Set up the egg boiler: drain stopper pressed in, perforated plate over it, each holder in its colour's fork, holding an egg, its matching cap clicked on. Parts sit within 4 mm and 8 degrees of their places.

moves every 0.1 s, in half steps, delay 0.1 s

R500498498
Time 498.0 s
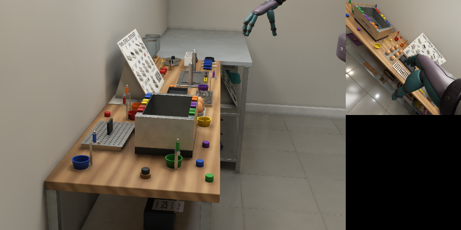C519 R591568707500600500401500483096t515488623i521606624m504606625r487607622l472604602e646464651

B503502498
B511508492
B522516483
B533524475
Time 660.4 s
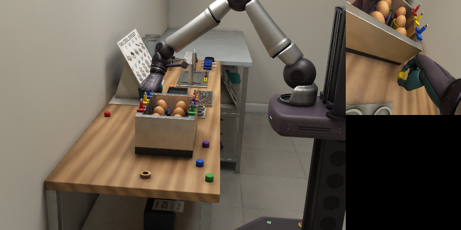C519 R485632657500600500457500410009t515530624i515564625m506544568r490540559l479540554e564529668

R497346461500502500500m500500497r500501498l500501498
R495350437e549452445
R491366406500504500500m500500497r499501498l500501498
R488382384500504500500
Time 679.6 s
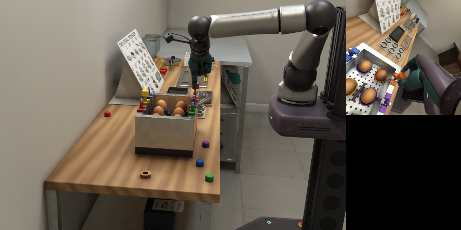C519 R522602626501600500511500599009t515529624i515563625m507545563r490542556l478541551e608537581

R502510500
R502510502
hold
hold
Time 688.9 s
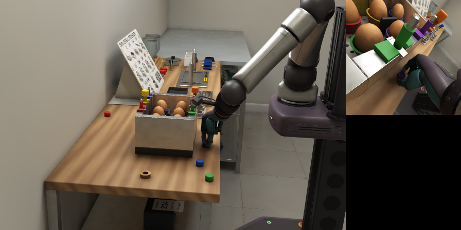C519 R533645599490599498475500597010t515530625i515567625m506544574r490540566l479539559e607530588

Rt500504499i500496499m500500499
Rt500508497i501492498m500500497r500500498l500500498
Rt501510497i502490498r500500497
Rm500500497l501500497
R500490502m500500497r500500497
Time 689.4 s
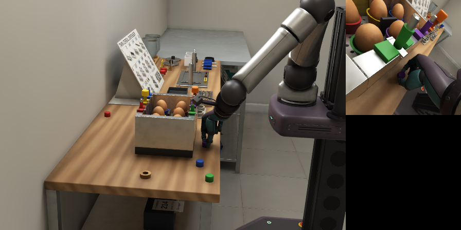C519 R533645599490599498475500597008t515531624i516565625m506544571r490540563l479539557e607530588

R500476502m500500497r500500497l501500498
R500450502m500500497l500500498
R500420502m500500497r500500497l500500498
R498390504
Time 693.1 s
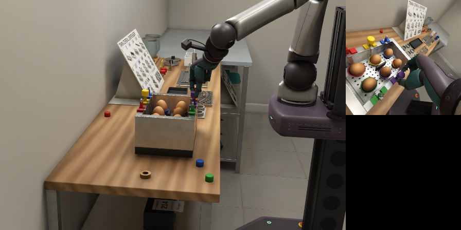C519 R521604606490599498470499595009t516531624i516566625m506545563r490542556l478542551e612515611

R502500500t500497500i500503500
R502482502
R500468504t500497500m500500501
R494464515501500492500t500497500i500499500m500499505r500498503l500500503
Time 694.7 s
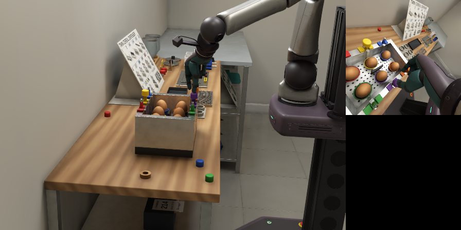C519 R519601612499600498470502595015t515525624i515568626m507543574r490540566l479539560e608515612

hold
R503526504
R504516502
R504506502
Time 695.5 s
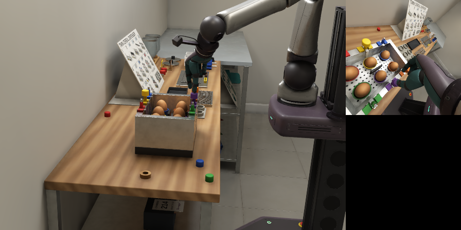C519 R519600611500600499470501595016t515525626i515568626m507544574r490540566l479539560e608515612

R514462419502490500500
R520488380502486500500e509518455
R523514356500484500500e506530436
R525540344500482500500e501542422
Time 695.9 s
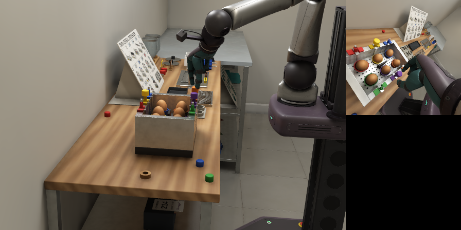C519 R522595595500600501464499593015t515525625i515568626m507544574r490540566l479539560e610517607

R525556342500482500500
R527568344498482500500
R526576348498482500500
R526586352498482500500
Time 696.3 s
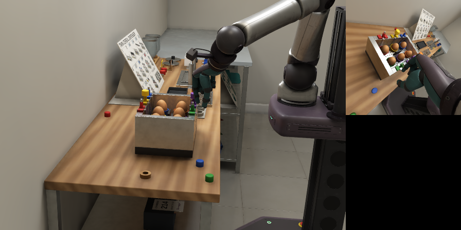C519 R525604572500600501456499590015t515525624i515568626m507544574r490540566l479539560e610523597

R523594358498482500500
R522602366498484500500
R518606379498486500500
R518604403498488500500
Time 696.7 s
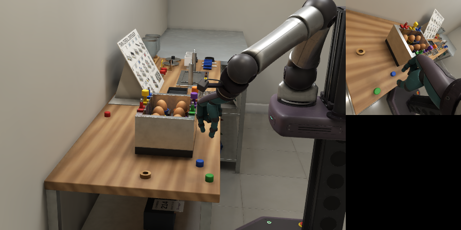C519 R529621546500600501447499585015t515525624i515568626m507544574r490540566l479539560e607538581

R512596429
R509576459
R505554478
R503530492
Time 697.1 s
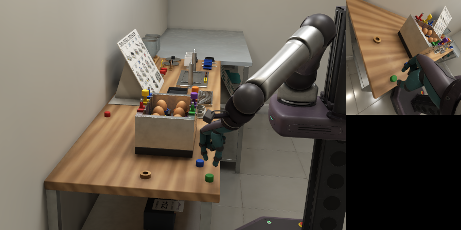C519 R531634537500600501444500583015t515525624i515568626m507544574r490540566l479539560e606546574

R502512498500498500500
hold
hold
hold
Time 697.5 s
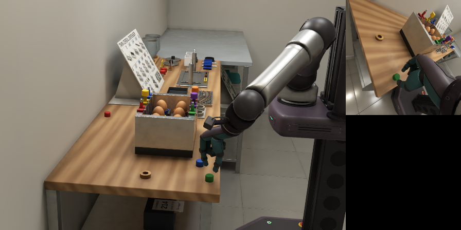C519 R531636537500600501443500582015t515525624i515568626m507544574r490540566l479539560e605548573

R500514504
R500528504498500502500
R500540504
R500540502
R502534502
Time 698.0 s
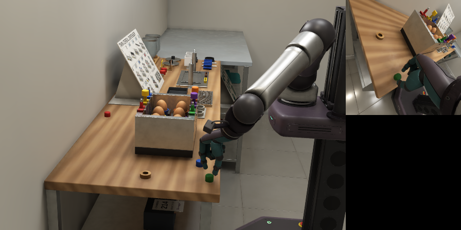C519 R531640537500600500443500582015t515525624i515568626m507544574r490540566l479539560e605549572

R500524502
hold
hold
R502500502
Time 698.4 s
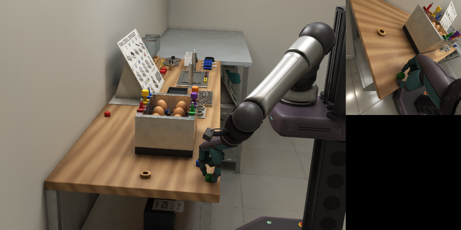C519 R531645537500600500443500582015t515525624i515568626m507544574r490540566l479539560e605552571

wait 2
Rt500505500i501494500
hold
Rt500505500i501494500
Rt500502499i500497499
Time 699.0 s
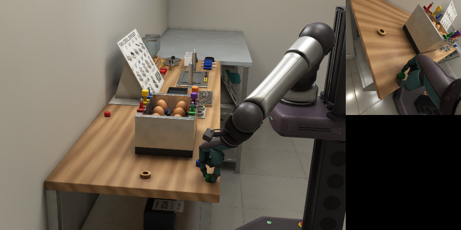C519 R531645537500600500443500582011t515528625i516565626m507544574r490540566l479539560e605552571

Rt500506498i500493498m500500499r500500499l500500499
Rt501510497i501489497m500500497r500500497l500500497
R502490502t501511497l501500497
R502476502m500500497r500500497
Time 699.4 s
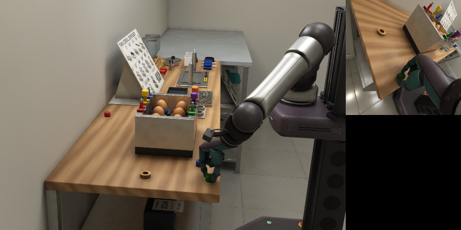C519 R531645537500600500443500582009t515529624i515563626m507544573r490540564l479539558e605552571

R499450508m500500497r500500497l501501497
R498422520m500500497
R493396539m500500497r500500497l500500498
R488378563m500500497r500500497l500500498
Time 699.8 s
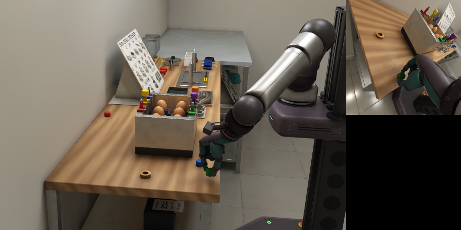C519 R530639538500600500443500582009t515529624i515563626m507544569r490540561l480540555e605548573

R482370584
R480370600m500500497r499501498l500501498
R477376612
R476382620
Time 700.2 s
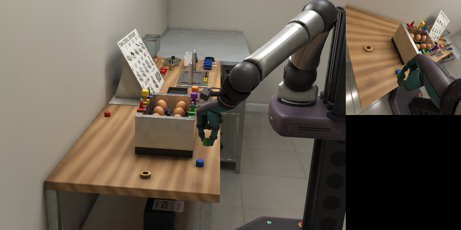C519 R528619549500600500443500582009t515529624i515563626m507544566r490540558l479540553e608535583

R475390626i502489497m500501498r500501499l500501499
R474400630
R475416626
R476438616r500502499
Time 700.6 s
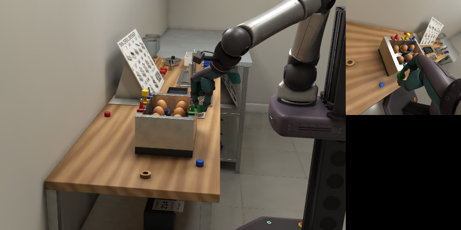C519 R523601569500600499443500582010t515529624i516563626m507545563r490541557l478541551e610522598

R480468596
R486500571
R493522545502498500500
R497532524
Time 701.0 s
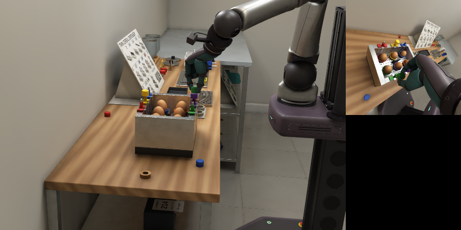C519 R519594585500600499443500582010t515529624i516563626m507545563r490543556l478541551e610516608

R501528510
R502516504500500500500
hold
hold
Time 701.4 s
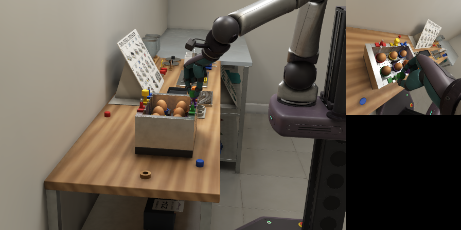C519 R519598588500600500442500582010t515529624i516563626m507545563r490543556l478541551e610516608

R502500502
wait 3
R502508502
R502516502
R502522502500500502500
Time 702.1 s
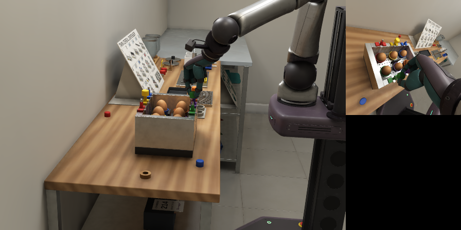C519 R519599588500600500443500582010t515529624i516563626m507545563r490543556l478541551e610516608

R502522502e502506484
R502518502
R502514502
R502510502
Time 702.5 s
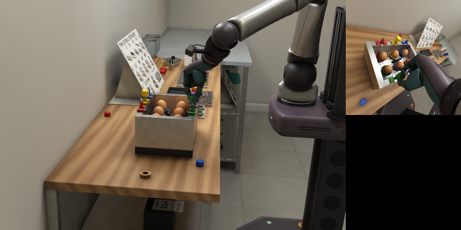C519 R519603588499600500443499582010t515529624i516563626m507545563r490543556l478541551e610517606

hold
hold
hold
hold
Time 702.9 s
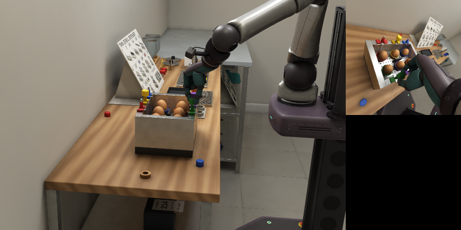C519 R519604588499600500443499582010t515529624i516563626m507545563r490543556l478541551e610518605

R502502502t500505499i500495498
R502504502t501500500i500499500
Rt500498500i500502500
R502500500t500496500i500504500
R502484502
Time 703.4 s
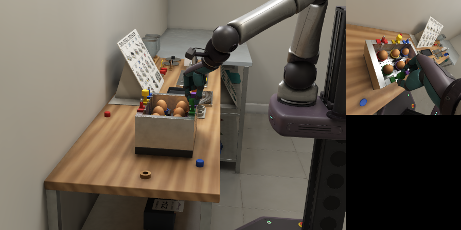C519 R519604588499600500442499582012t516527624i515565626m507545563r490543556l478541551e610518605

R500468504t500498500i500504500m500500501r500500501l500500501
R492464513t500501500i500502500m500499505r500498504l500500503
R487472523t500501500m500499506r500499503l500499503
R485484528500500498500i500499500m499500506r500498506l501498505
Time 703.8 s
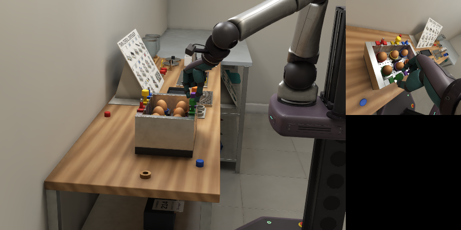C519 R519601588499600500442499582016t515525624i515569626m507545564r490542557l478541552e610517607

R485494526m499500506l500499503
R490506519t500499500m500499505r500500504l500500503
R497518512r500500502l500500502
R499528506m500500502r500500502
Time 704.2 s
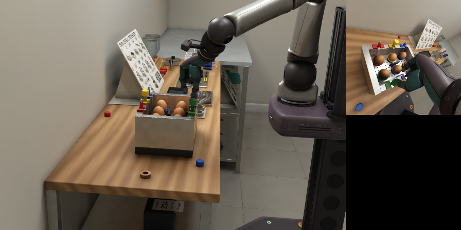C519 R516599592500600500442500582015t515526624i515569626m506544572r490541563l478540557e609516608

R502532504r500500502
R502534504r500500502l501500501
R501538506t500500501
hold
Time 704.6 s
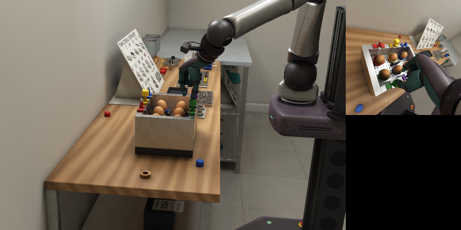C519 R516601592499600498442501582015t515525623i515568626m506543574r490541566l479540559e608516607

hold
hold
R503526504
R504516502
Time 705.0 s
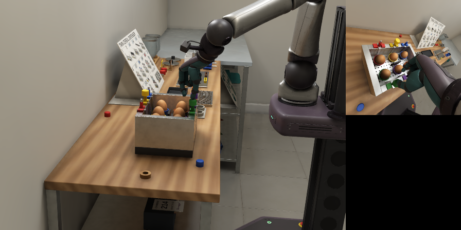C519 R515601593500600497442502582015t515525623i515568626m506544574r490541566l479540559e608516608

R504506502t501500502
R504494502
R504478498
R505462489504500502500t500499501
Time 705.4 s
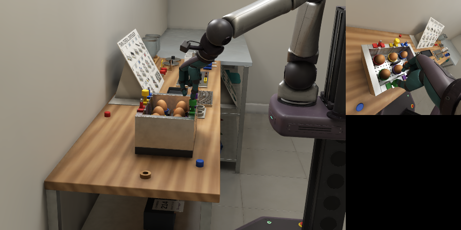C519 R516601593501600498442502582015t515526625i515568626m506544574r490541566l479540559e608516608

R513458461500500504500
R524472432497502506500t500500499
R534510399495502509500
R539548380493502511500
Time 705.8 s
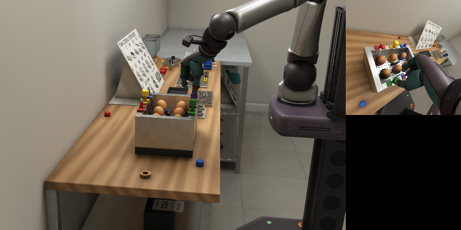C519 R518596586498600499443500582015t516525625i515568626m506544574r490541566l479540559e610517606

R539586380493500509500
R537612390493500509500
R528634419
R521644444
